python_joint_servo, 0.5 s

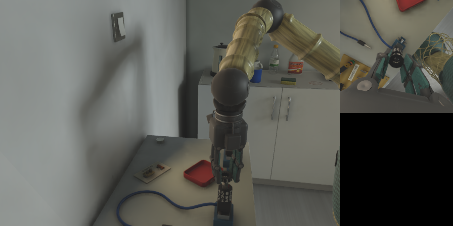R joints 124 -4 82 104 -58 -74 -27, 440 316 959, 0 -1 -100, -79 -62 0, 33. Torso joints 471. Camera 221 913 1391, 50 -77 -39, -85 -53 -3
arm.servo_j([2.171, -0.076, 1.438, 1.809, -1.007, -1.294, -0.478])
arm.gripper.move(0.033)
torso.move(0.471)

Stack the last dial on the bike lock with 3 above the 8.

arm.servo_j([2.168, -0.079, 1.436, 1.812, -1.010, -1.285, -0.473])
arm.gripper.move(0.000)
